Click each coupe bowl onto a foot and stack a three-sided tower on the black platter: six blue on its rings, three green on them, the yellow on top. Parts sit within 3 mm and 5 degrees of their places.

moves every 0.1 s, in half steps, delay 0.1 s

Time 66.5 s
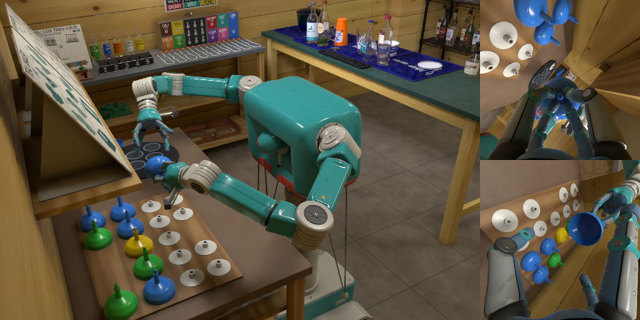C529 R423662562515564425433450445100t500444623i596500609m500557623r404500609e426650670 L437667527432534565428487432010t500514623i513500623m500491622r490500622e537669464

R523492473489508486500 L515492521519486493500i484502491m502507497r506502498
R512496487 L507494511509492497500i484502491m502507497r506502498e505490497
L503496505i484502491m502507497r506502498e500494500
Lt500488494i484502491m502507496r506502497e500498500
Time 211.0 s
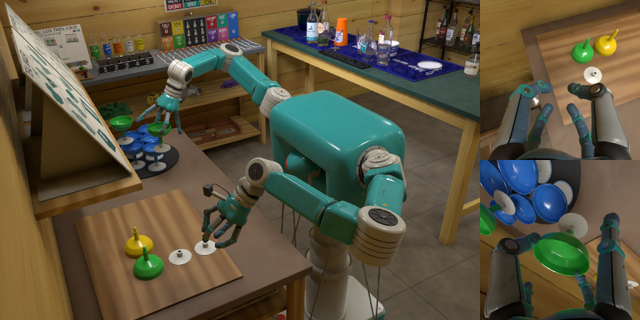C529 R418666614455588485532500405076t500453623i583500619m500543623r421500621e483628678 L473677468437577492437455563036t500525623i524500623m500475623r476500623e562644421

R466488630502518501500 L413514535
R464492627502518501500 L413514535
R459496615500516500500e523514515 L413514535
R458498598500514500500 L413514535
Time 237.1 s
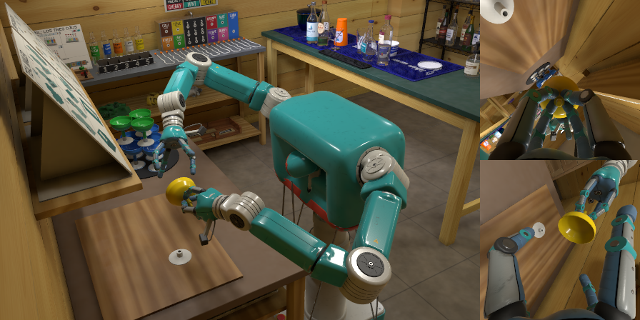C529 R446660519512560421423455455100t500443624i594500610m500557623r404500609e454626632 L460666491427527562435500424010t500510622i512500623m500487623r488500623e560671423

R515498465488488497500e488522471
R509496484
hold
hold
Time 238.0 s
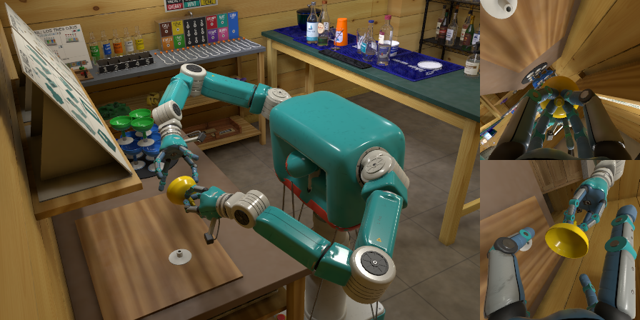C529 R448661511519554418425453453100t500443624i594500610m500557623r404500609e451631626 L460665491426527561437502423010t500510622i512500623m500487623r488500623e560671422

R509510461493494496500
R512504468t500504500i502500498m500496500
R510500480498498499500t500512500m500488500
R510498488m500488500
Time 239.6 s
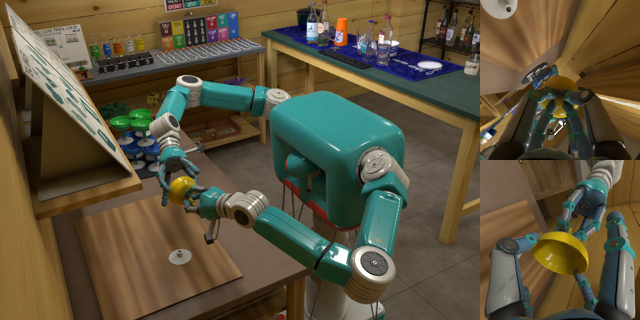C529 R450664501525549417427453451074t500452623i585500617m500540623r413500616e449637617 L460665491426527561437502423010t500510622i512500623m500487623r488500623e560671422

Rr503500502 Lt500501500i501500500m500499500r499500500
Ri495500502r504500502 Lt500502500i502500500m500498500r498500500
Lt500503500i503500500m500497500r497500500
Lt500503500
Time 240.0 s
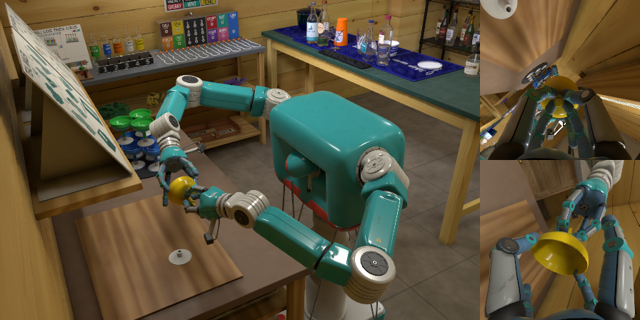C529 R450664501525549417427453451075t500452623i579500620m500540623r418500619e449637617 L460665491426527561437502423013t500512622i514500623m500485623r487500623e560671422

Ri498500501m500485497r503500501
Lm500501500
Rr503500501 Lt500505500i504500500m500497500r495500500
R499496504 L505498497t500510501i509500501m500492500r491500500
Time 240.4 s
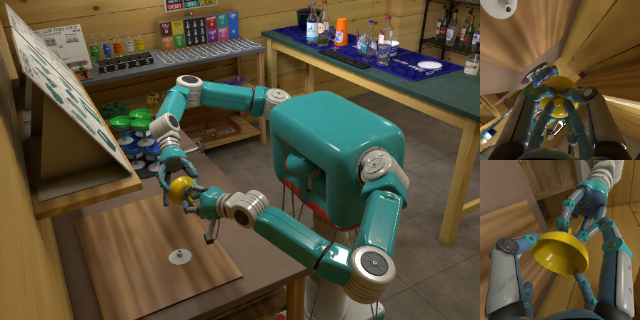C529 R450664502525549417427453451075t500452623i576500621m500540623r422500621e449637617 L460665491426527561437502423018t500515622i516500623m500483623r485500623e560671422

R498496508 L509498490
R495496511499496502500 L521496477i506500500
R494498513501490504500 L536494465r497500500
R494506507505478512500 L556494452
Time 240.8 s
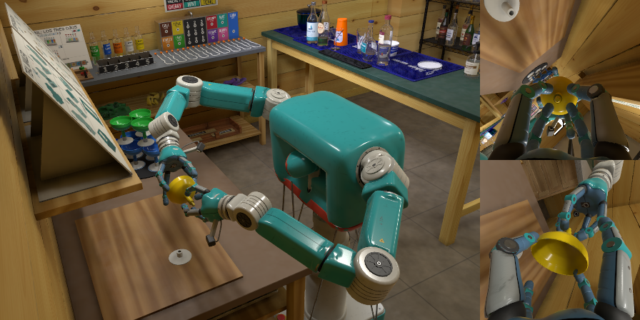C529 R449664503525549417427453450075t500452623i575500622m500540623r424500621e449638618 L462665488426527561437502423034t500524623i524500623m500476623r477500623e563671421

R499512498507466519500e497516460 L575492445
R504520487509454526500e502512438 L592496442
R508522481511446533500e509506421 L602498445
R511526478515444540500e517494407 L595500453
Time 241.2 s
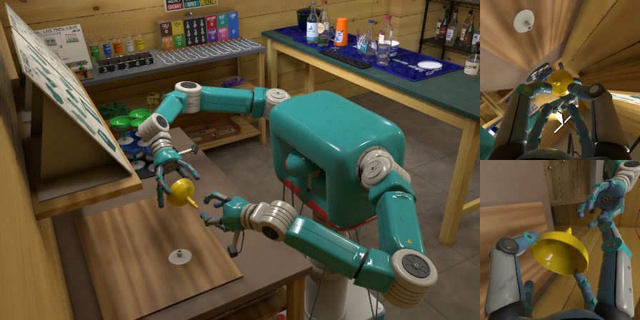C529 R449667503538558428449448432075t500452623i575500622m500540623r424500621e448641610 L478665476425527561437502422036t500524623i525500623m500475623r475500623e583669417

R511526478515446546500 L577502465
R511526478514450550500 L550500479500502500500
R511526478515456555500 L526498491
R508526479514464558500 L509498497
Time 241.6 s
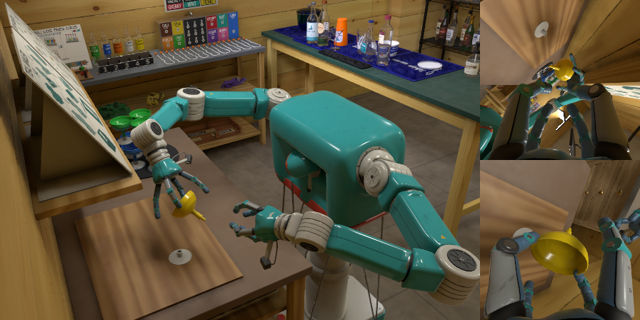C529 R451674498540579453499449414075t500452623i575500622m500540623r424500621e453639591 L494665467425527561437502422036t500524623i525500623m500475623r475500623e602668418

R503526482513468562500
R496524484510472565500e527460473
R492524485508478565500e525460478
R489524488506482562500e524464482
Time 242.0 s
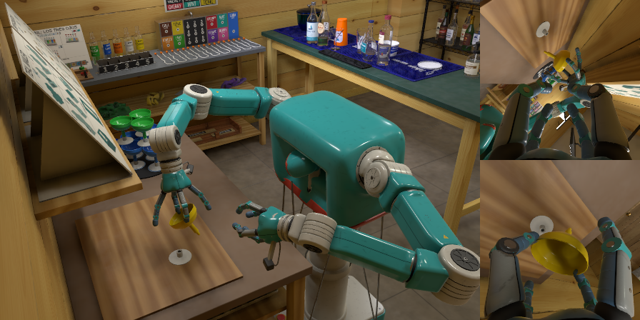C529 R450680494508595469542469415075t500452623i575500622m500540623r424500621e460632582 L495666467426527561437502423036t500524623i525500623m500475623r475500623e604668418

R486522490503486559500
R490516493502490549500
R495510494500494534500
R499504498499498516500
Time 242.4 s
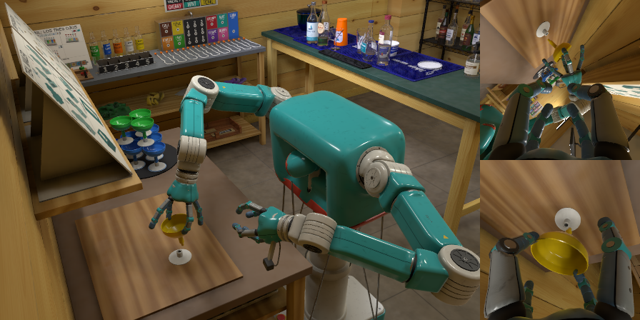C529 R446685492470591472559495420075t500452623i575500622m500540623r424500621e464625578 L495666467426527561437502423036t500524623i525500623m500475623r475500623e603668418

R500500500500500506500
hold
hold
hold
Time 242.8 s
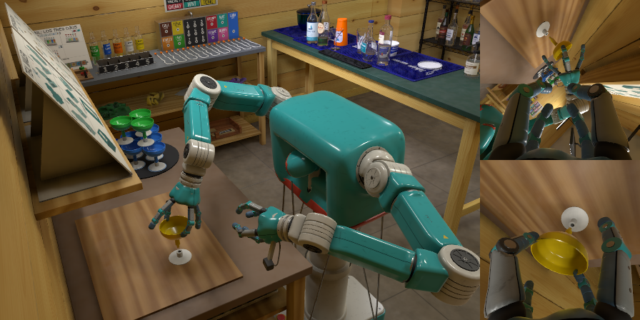C529 R446686492463589472560500420075t500452623i575500622m500540623r424500621e465624577 L495666467426527561437502423036t500524623i525500623m500475623r475500623e603668418

R502504501
R504512501499500502500
R506518502
R504518501
R502514501
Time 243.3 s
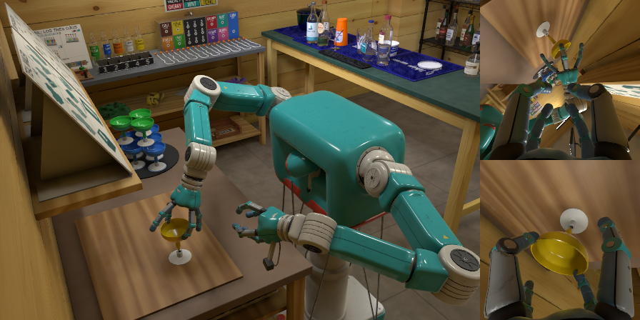C529 R446689492462588472560501420075t500452623i575500622m500540623r424500621e465625576 L495666467426527561437502423036t500524623i525500623m500475623r475500623e603668418

R502510501
R501504502
hold
hold
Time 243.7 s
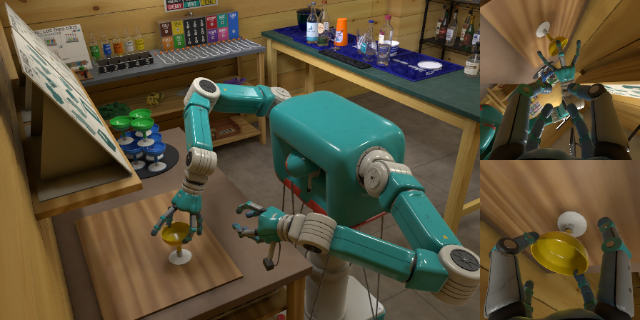C529 R446692492462588472560501420075t500452623i575500622m500540623r424500621e465627576 L495666467426527561437502423036t500524623i525500623m500475623r475500623e603668418

hold
R502500501t500505500m500492499
R502502501t500501500m500499500
Rt500499500m500502500
Rt500498500m500503500
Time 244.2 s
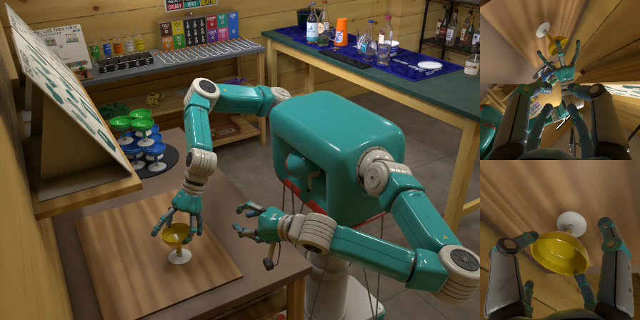C529 R446693492462588472560501420078t500450623i575500622m500541623r424500621e465627576 L495666467426527561437502423036t500524623i525500623m500475623r475500623e603668418

R499494504499500502500t500497501m500503500
R496488505t500491501i506500497m500511500r494500497
R494476507t500490500i513500493m500513500r487500493
R493468510t500494499i514500492m500511500r486500492
